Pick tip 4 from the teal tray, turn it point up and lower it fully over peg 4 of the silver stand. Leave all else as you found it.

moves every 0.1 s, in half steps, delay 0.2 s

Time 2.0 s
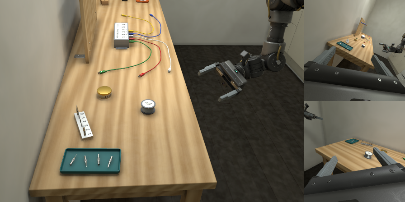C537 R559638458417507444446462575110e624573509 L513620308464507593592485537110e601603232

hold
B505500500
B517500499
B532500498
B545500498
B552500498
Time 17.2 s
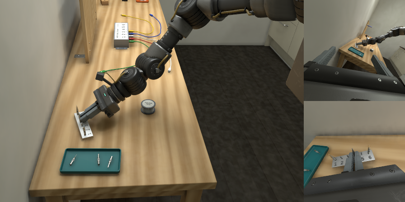C537 R450661434422552466460500592006e541579482 L477620306465507593592485536110e564603229

R502506499
hold
R500508500500500500500
hold
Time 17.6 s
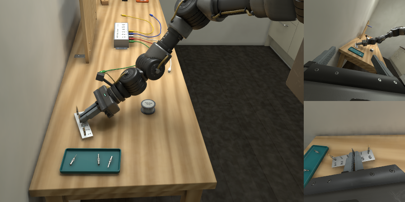C537 R450661434421552466460500592006e541579482 L477620306465507593592485536110e564603229

R500506500500500500500
R500506500500500500500
R500504500
R498502501
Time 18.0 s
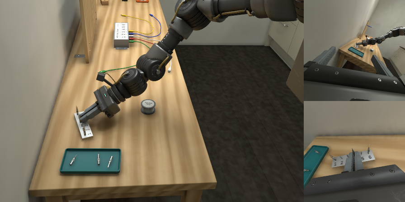C537 R450661434421550466460500592006e541580482 L477620306465507593592485536110e564603229

hold
hold
hold
hold
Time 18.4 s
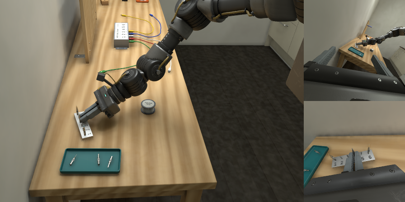C537 R450661434421550466460500592006e541580482 L477620306465507593592485536110e564603229

R500502500500500500510
R500502500500500500507
hold
R498498501
R503494503
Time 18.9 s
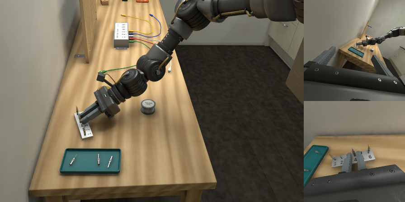C537 R450661434421550465460500592016e541580482 L477620306465507593592485536110e564603229

R514488507
R530476513
R545458518
R551438522500500500533
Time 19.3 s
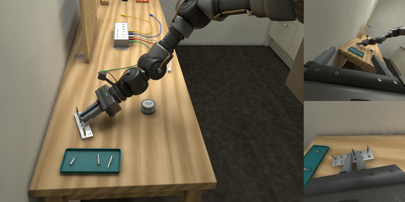C537 R452660435421550466460500592013e542579483 L477620306465507593592485536110e564603229

R545422520
R534422514
R523440508
R512464503
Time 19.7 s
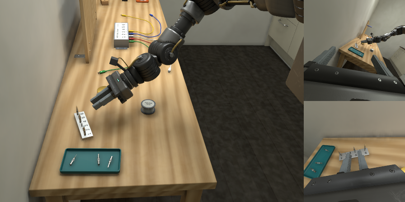C537 R462645439421550466460500592035e553568495 L477620306465507593592485536110e564603229

R503484503
hold
R500500500
hold
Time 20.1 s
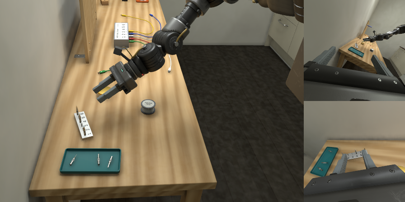C537 R464640440421550466460500592046e555565497 L477620306465507593592485536110e564603229

hold
hold
hold
hold
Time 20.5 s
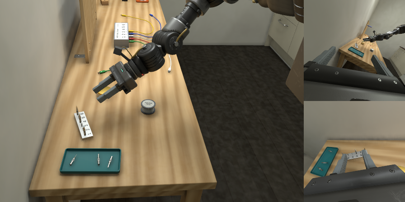C537 R464640440421550466460500592046e555565497 L477620306465507593592485536110e564603229

hold
hold
hold
hold
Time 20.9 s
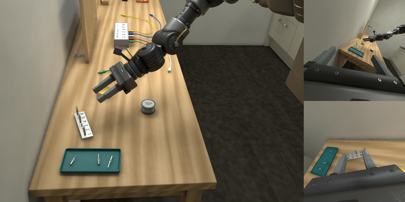C537 R464640440421550466460500592046e555565497 L477620306465507593592485536110e564603229

done
